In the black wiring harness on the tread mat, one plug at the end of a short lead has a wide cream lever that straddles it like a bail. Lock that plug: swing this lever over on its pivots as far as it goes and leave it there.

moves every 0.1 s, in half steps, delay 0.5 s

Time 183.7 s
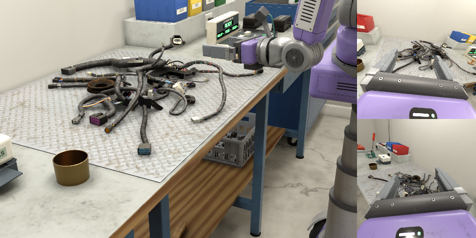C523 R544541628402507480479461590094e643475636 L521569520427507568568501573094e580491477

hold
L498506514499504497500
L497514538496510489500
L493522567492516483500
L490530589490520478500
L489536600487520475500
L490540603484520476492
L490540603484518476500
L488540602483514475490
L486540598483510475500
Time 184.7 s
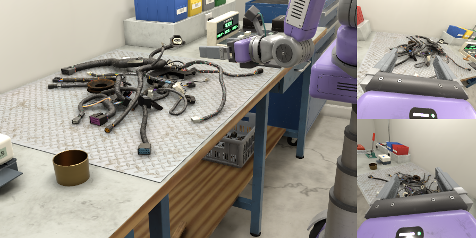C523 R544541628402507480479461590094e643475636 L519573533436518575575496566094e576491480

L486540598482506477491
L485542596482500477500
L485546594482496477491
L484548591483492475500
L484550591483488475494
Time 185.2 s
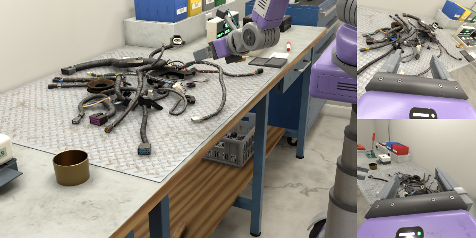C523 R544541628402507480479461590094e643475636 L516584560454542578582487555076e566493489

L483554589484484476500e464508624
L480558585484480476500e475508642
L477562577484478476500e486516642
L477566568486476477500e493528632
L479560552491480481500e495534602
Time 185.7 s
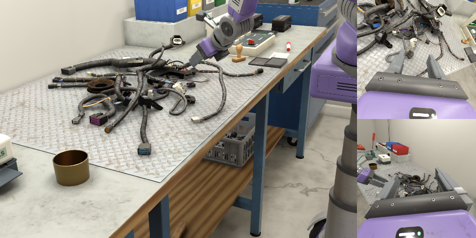C523 R544541628402507480479461590094e643475636 L512597586463563568576478561052e552497508

L485546535496488489500e495532566
L491528516e496520533
L498512506
hold
hold
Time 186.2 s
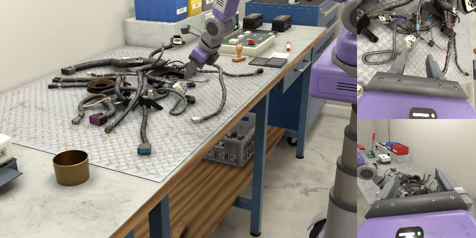C523 R544541628402507480479461590094e643475636 L506613606467578553558472577052e547504542

L497502501
L492512508499500502500
L487526514498498504500e501520538
L485534520e502526546
L487532520499500502500e500528539
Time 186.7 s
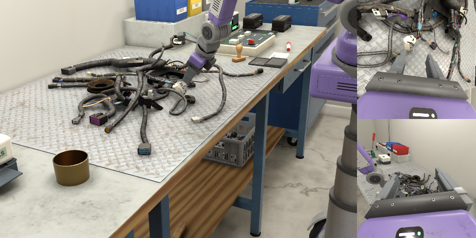C523 R544541628402507480479461590094e643475636 L505617608468579552556472578052e547506547

L489524515499500502500
L492516508
L492508503501496503500
L488504502500492504500e514502532
L485506500498490504500e520502539
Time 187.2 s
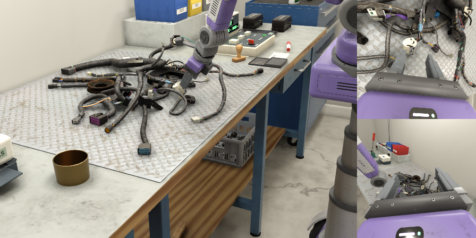C523 R544541628402507480479461590094e643475636 L502624612466579551556473579052e547512554

L484506502498490506500
L483508504499490506500
L483506504499490506500
L482508505499490506500e521514542
L483508508499490506500e526516546
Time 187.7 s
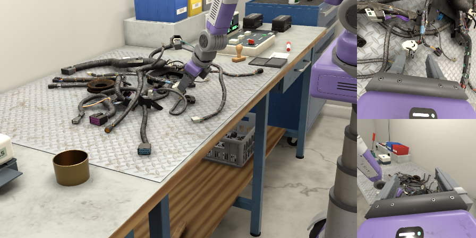C523 R544541628402507480479461590094e643475636 L500626612461578549553475581052e549514561

L484508511499488506500e527518544
L486508511498488506520e530520546
L498502506496486505500e550514561
L509494500494484504500
L503486497493482506500
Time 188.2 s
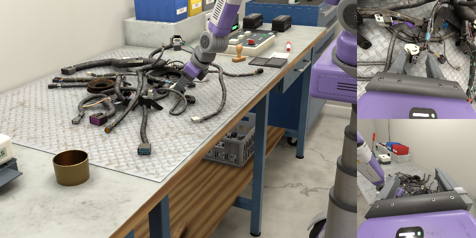C523 R544541628402507480479461590094e643475636 L496627613452576543546479587052e555516572

L493482497493482506500
L491486500495488502500
hold
L500500500
hold
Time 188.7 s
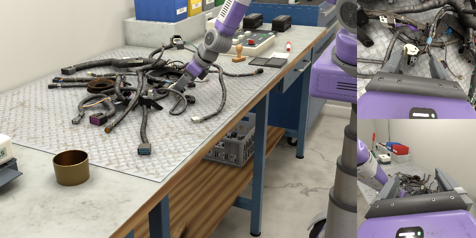C523 R544541628402507480479461590094e643475637 L495626614443575533534485593072e569520587

hold
L496498500498502499500e500502500
L490498502497504497500
L487502505496508494500
L482504507496510494500
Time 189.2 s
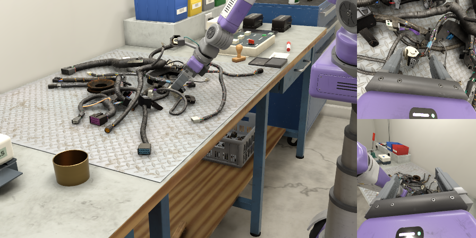C523 R544541628402507480479461590094e643475637 L494625614440575528529488595072e573520590

L476506509496510494500e465506476
L476510509497508497500e469512480
L478516510e472518484
L480516511e477520488
L485512509e483516493
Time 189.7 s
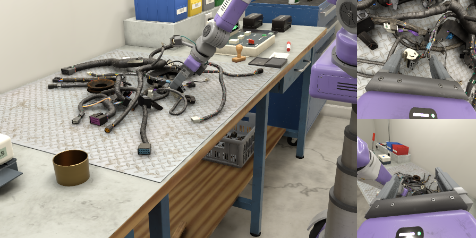C523 R544541628402507480479461590094e643475636 L491625615444578529533489594072e568519586

L491508505e491510496
L495506502e496506498
L496504500e498504499
Le500502500
L497502501500500500474
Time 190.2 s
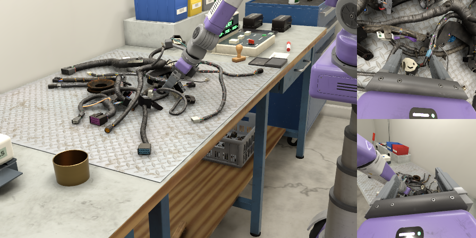C523 R544541628402507480479461590094e643475636 L486628617447579529536490593072e561524582

hold
hold
hold
L497500501
hold
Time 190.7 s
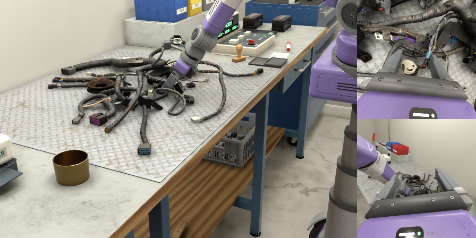C523 R544541628402507480479461590094e643475636 L485629617447579529536490593072e560524582

hold
hold
hold
hold
hold
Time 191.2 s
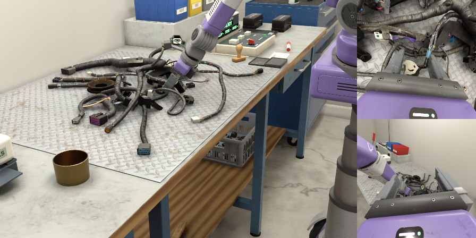C523 R544541628402507480479461590094e643475636 L485629618447579530537490592063e560524581

hold
L496504500
L493506501
L492506503
L492506503498498499500
L493506501
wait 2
L499502502500500500500
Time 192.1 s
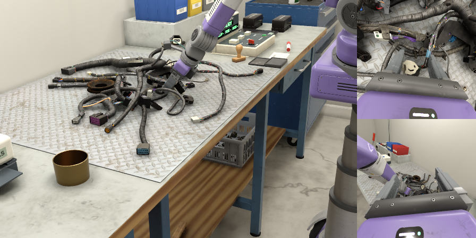C523 R544541628402507480479461590094e643475636 L485629618447579531537489592059e560525581

hold
hold
hold
L500500500
hold
hold
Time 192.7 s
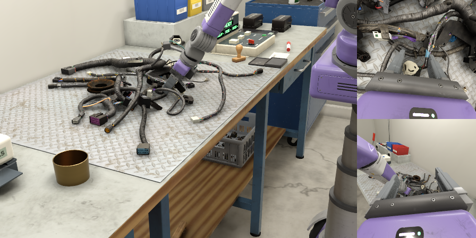C523 R544541628402507480479461590094e643475636 L485629618448579531537489592059e559525581

hold
L498500499500500500513
hold
hold
hold
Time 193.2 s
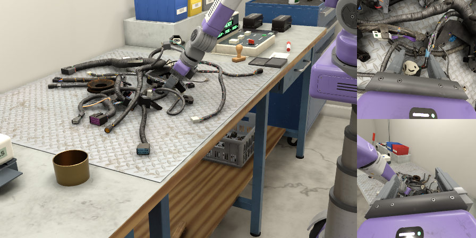C523 R544541628402507480479461590094e643475636 L485629618448579531537489592059e559525581

L500502500
hold
L502498501
L503490497497498501500
L508476492
L523454486
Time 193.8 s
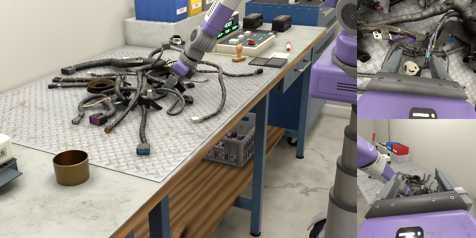C523 R544541628402507480479461590094e643475636 L485629618448579531537489592072e559525580

L534434482
L537420479
L537418481
L529430484
L520450489
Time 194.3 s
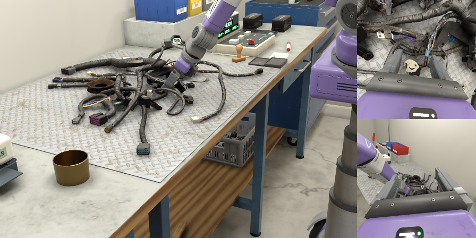C523 R544541628402507480479461590094e643475636 L487624616447579530537490593072e562519581

L509476495
L503494499
hold
hold
hold
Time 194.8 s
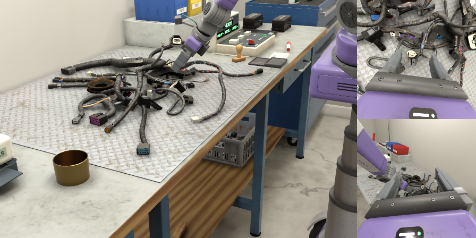C523 R544541628402507480479461590094e643475636 L496605612447579530537490593072e571501576

hold
L500500500
hold
hold
hold
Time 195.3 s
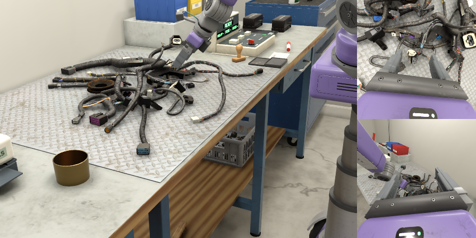C523 R544541628402507480479461590094e643475636 L496605611447580530536490593072e571500575

hold
hold
hold
hold
hold
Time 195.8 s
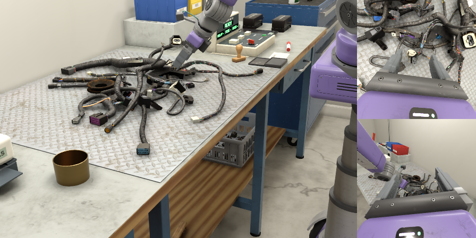C523 R544541628402507480479461590094e643475636 L496605611447579530536490593072e571500575

done
